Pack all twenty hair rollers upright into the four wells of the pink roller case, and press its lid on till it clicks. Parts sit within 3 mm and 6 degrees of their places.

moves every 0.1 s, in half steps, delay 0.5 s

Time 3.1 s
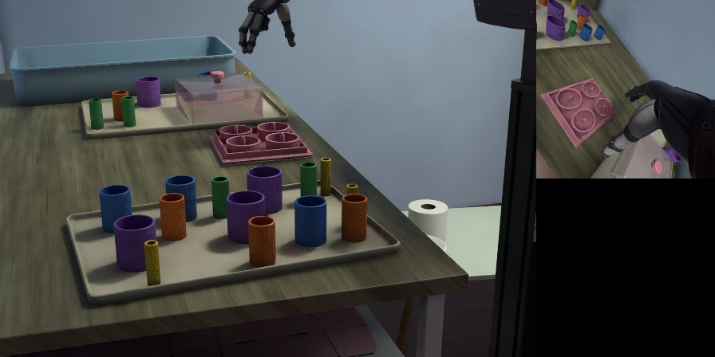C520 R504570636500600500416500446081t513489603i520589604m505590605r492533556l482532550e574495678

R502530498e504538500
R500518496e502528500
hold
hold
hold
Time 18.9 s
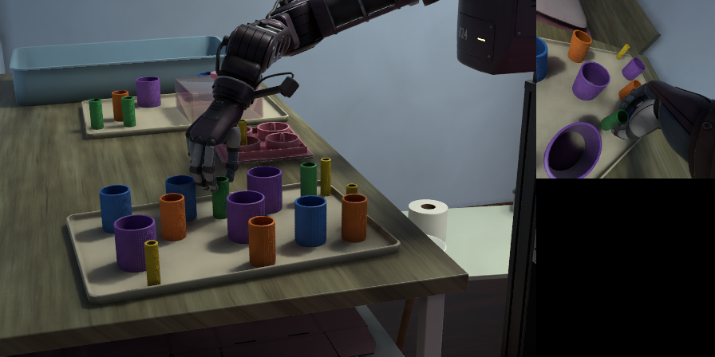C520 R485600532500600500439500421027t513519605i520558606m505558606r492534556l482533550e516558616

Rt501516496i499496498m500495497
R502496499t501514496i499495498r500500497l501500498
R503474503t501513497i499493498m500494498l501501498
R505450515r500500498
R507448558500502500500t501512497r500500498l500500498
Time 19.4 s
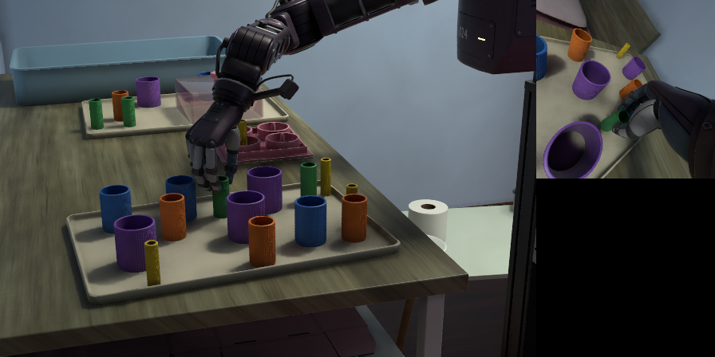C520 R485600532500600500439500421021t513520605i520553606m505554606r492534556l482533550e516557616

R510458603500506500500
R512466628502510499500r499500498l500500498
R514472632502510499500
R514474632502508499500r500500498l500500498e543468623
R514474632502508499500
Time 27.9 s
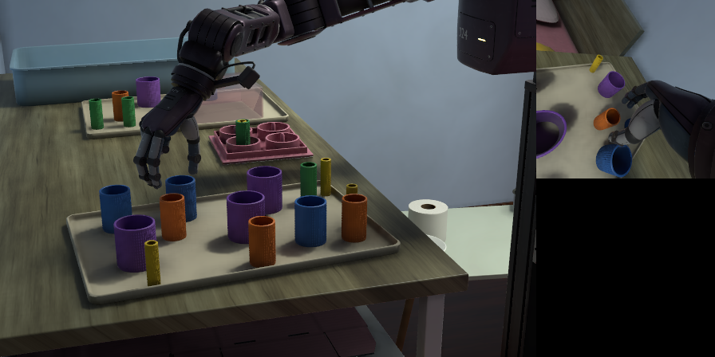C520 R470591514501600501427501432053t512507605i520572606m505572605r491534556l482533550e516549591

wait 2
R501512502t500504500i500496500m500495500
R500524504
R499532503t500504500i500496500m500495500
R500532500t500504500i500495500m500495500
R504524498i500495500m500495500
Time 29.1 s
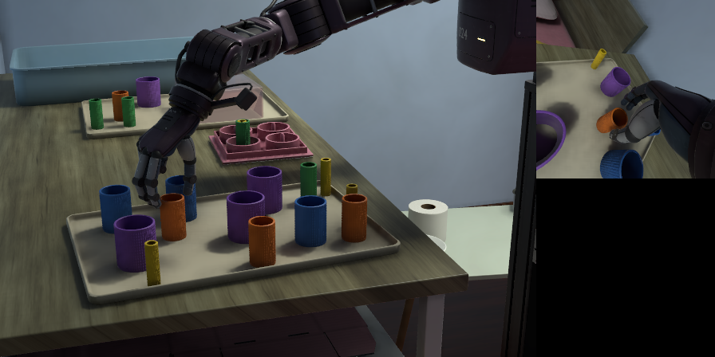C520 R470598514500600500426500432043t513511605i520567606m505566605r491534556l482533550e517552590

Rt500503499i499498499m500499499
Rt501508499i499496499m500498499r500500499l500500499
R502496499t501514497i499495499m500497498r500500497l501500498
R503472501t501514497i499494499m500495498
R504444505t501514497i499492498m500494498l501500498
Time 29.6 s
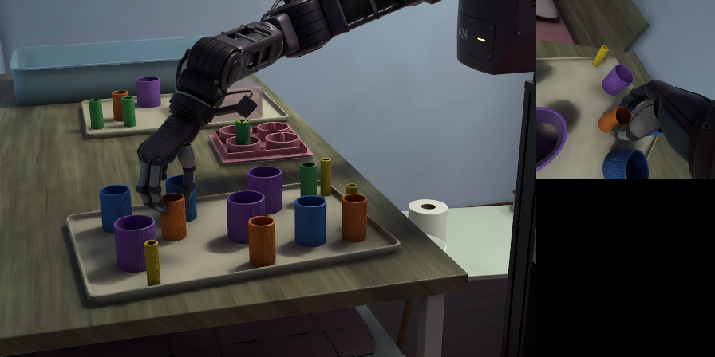C520 R469600514500600500426500432031t513515605i520559606m505558606r491534556l482533550e518553590

R507414521m500493498r500500498l501500498
R514402544r500500498
R522428582r500500498l500500498e478476596
R528468615e485492627
R532492633r500500498l500500498e496488645
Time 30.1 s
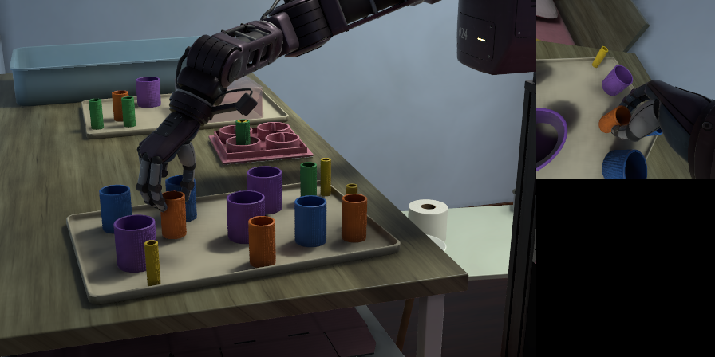C520 R470596514500600500426500432029t513517604i520559606m505558605r491534553l483533548e516551591

R534498634e510488643
R536498633r500501498l500501499e524496636
R535498631501500497500e536498628
R534500632e548494625
R534498634e562488626
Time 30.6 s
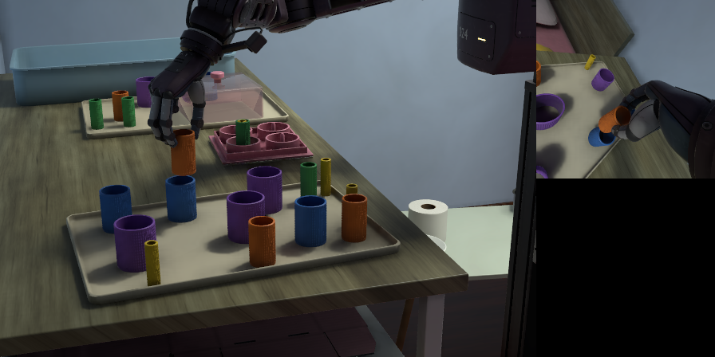C520 R474580534499600500426499432028t513517604i520558605m506557605r492533551l482533545e512545618

R535498631t500513497r500501499l500501499e572484619
R535498629e581482610
R531498622
R526500607
R520506579r500501499l500501499
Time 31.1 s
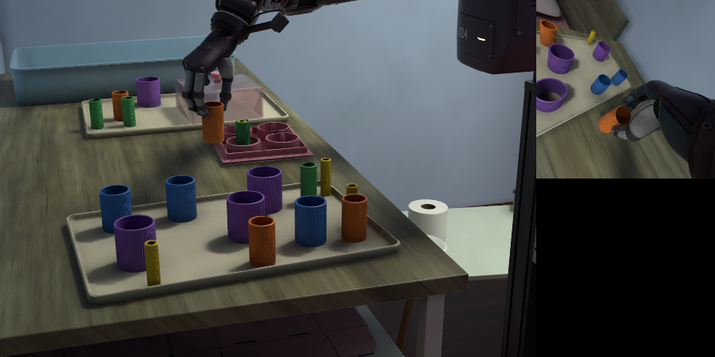C520 R483579569499600500426499432028t513517604i520558605m506557605r492534549l482534544e523544652

R514512546
R507510521
R502504505
hold
hold
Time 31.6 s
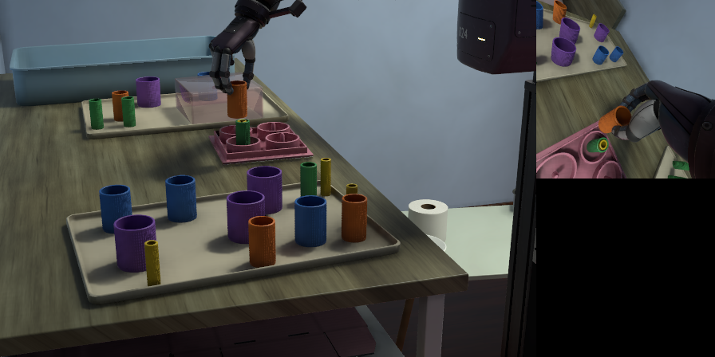C520 R490579598499600500426499432029t512517604i520558605m506557605r492535548l482534543e540539673

hold
hold
hold
R501502497
R499506498497502499500
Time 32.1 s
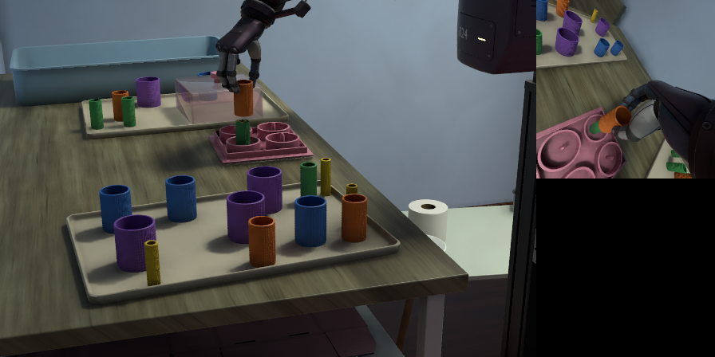C520 R492581605500600500426500432029t512517604i520558605m506557605r492536547l482535542e545538677

R497510497496502500500
R498510496
R501510497
R501510497
R500512500
R502512499
R502510499
R501510497
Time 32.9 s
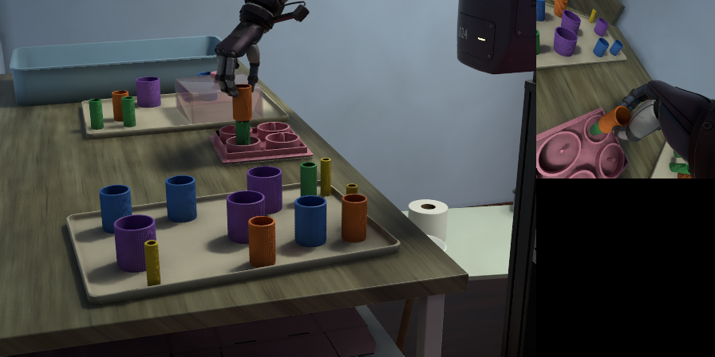C520 R491583605500600498426499433029t512517604i520558605m506557605r492536547l482535542e545539677

R501512497
R502512499
R502510499t502513497m499494498
R500510500
R499512498
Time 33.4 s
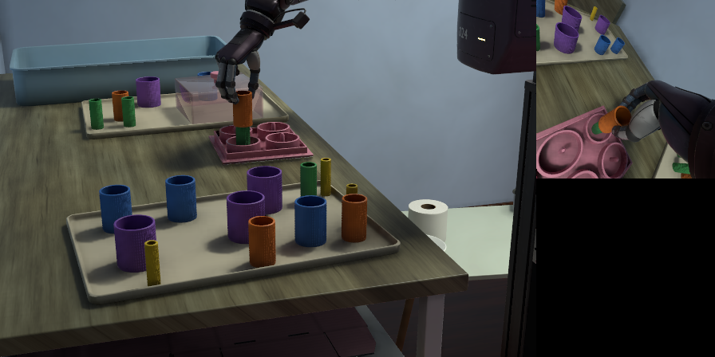C520 R491586605500600498426499433029t512517604i520558605m506557605r492536547l482535542e546539677

R501512497
R501510497
R502510499
R502510499
R502510499
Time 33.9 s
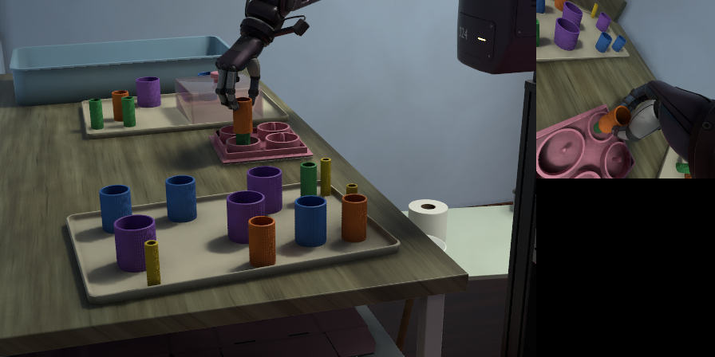C520 R491589605500600498426499433028t513517604i520558605m505557605r492536547l482535542e546540677

R501510497
R501512497
R501512497t500513498
R501512497
R502510499
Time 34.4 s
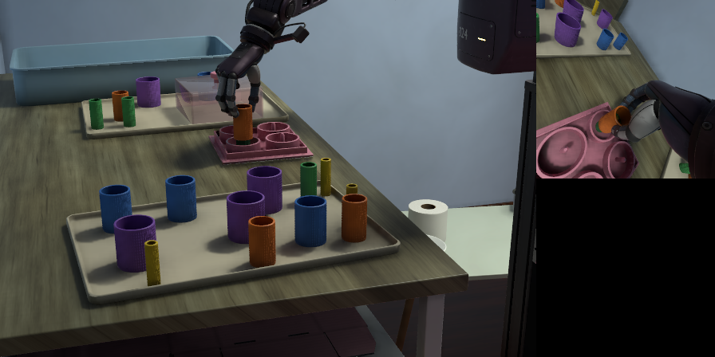C520 R491592605500600498426499433028t513517604i520558605m505557605r492536547l482535542e546541676

R502510499
R502510499
R501512497
R501510497
hold
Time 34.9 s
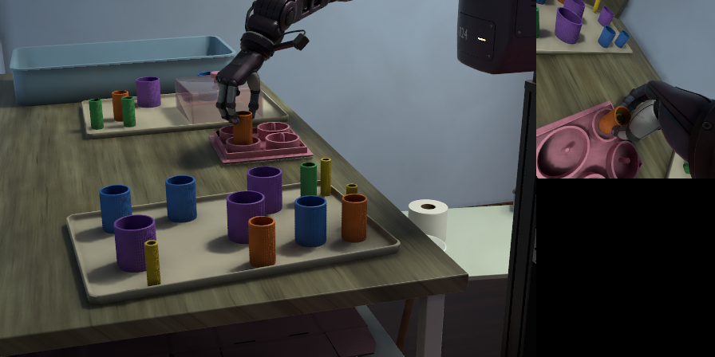C520 R491595605500600498426499433029t512517604i520558605m505557605r492536547l482535542e545542676

hold
hold
R501500497t500507499i500496499m500497499
R501502497t500501500i500499500m500499500
Rt500498500i500502500m500502500
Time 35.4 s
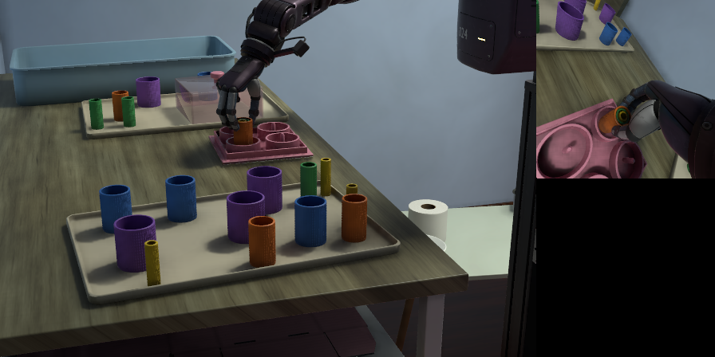C520 R491598605500600498426499433029t512517605i520558605m505557605r492536547l482535542e545543676

Rt500496500i500504500m500504500
R500500500t500492500i500510500m500511500r500500501l500500501
Rt500494500l500499503
Rt500498500r500498505l501498505
Rr500499503l500499503
Rr500498504l501499504
Rm501500500r500498503
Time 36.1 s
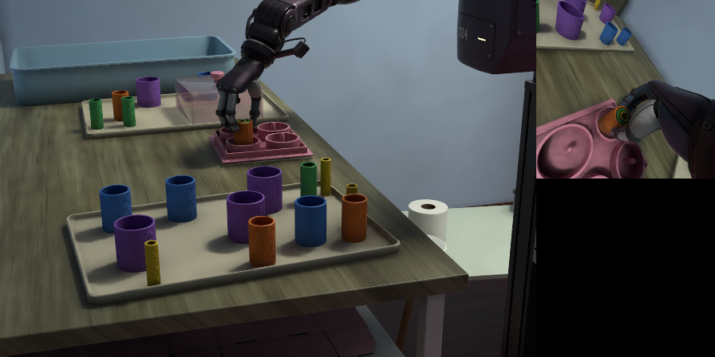C520 R491599605500600498426499433039t512512605i520563606m505562605r492536547l481535542e545544676

R501496497t500495500i500506500m501506500r500499503l501499502
R501476497t500492500i500508500m500508500l500500501
R500456491l500500501
R492452458r500501501
R480460421m500501500
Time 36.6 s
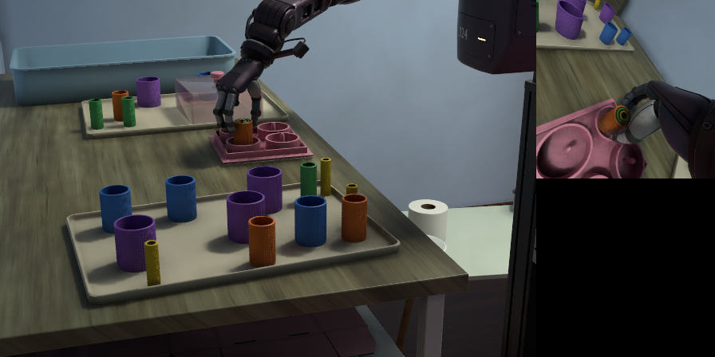C520 R491599605500600498426499433047t512510605i520569606m505569605r492534552l482533548e545544676

R472478394
R469492382e421526413
R469500378e425522402
R470502380501500502500
R469502378
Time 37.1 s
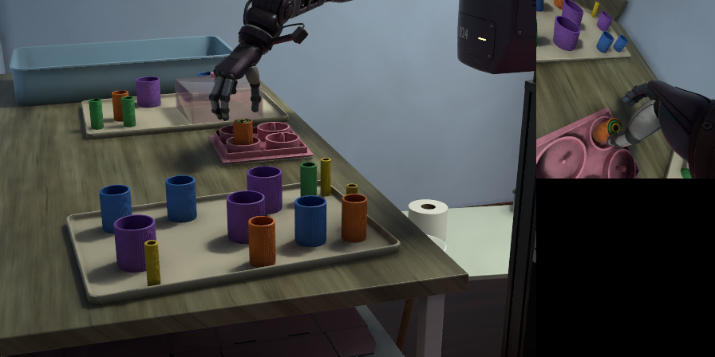C520 R489590597500600498426499433062t512502605i520576606m505577605r492534555l482533550e539544671

R470502380
R470502380501500502500
R470502382
R474502393501500502500
R476504410e486490407
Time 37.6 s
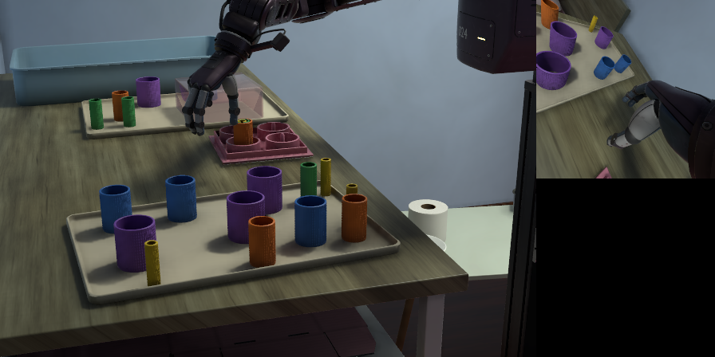C520 R480589565500600499426500433063t512502605i520577606m505577605r492534555l482533550e521550645

R484510435e494494433
R491512460
R497508484
R500502496
hold
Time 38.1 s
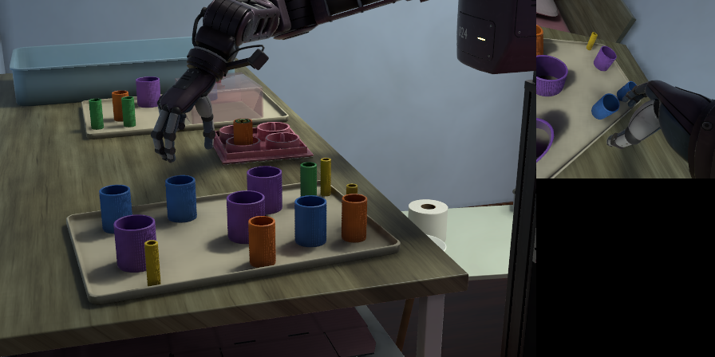C520 R472590537501600500426501433063t512502605i520577606m505577605r492534555l482533550e513551616

hold
R502500499
hold
hold
R502512499t501504500i500496500m500495500
R502526499
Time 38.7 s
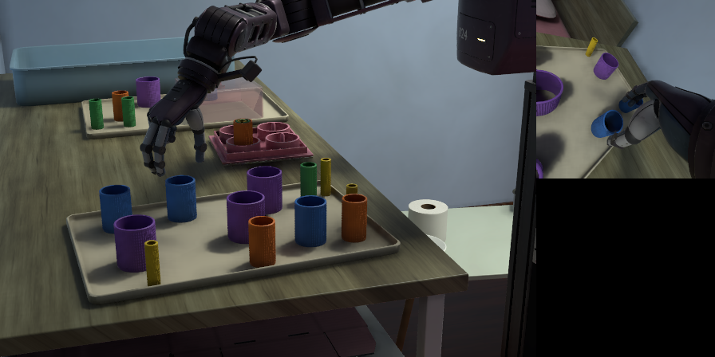C520 R471592531500600499426500433063t512502605i520577606m505577605r492534555l482533550e513551610

R502536499t500504500i500496500m500495500
R502534499t500504500i500496500m500495500
R504524498t500504500i500496500m500495500
R504510498t500504500i500496500m500495500
Rt500504500i500495500m500495500
R502500499t500504500i500495500m500495500
Rt500504500i500495500m500495500
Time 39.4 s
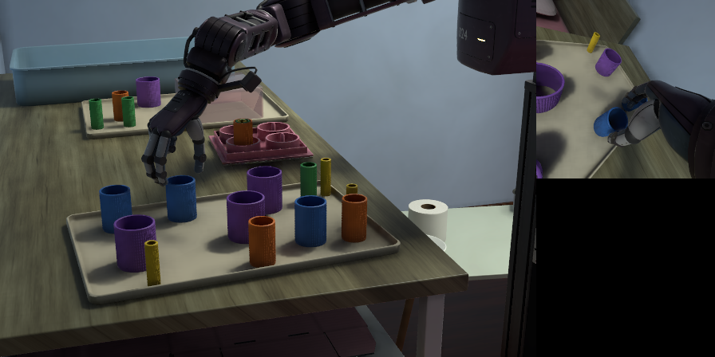C520 R471598531500600499426500433054t513506605i520572606m505571605r492534555l482533550e514554610

Rt500500499i500494500m500499500
Rt500499500i500494500
Rt500504500i500499500m500497499
R503494501t501511499i499498499m500495498r500500499l500500499
R506474508t501510499i499499499m500496499r500500497l500500498
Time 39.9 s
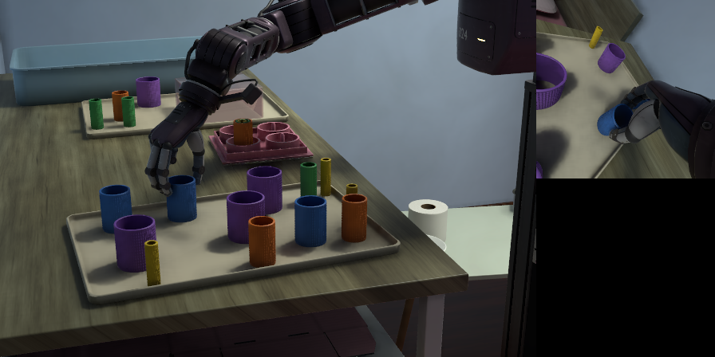C520 R471600532500600499426500433041t513511605i520565606m505564606r492534555l482533550e515555610

R509454524i499497499
R521450565t500508499i500496499m500496499l501500498
R533460606502498499500t500509499m500495499r500500498l501500498
R539466629t500510499i500495500r500500498e518478630
R538468632t500512499m500494499r500500498l500500498
